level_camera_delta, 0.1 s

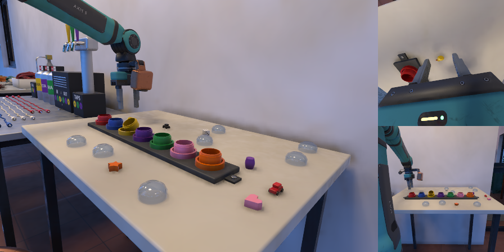R -221 133 857, 4 100 -4, 70 0 71, 55. Camera 191, 1 23 97, 100 -4 0

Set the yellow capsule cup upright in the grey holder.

R501505499504500504500
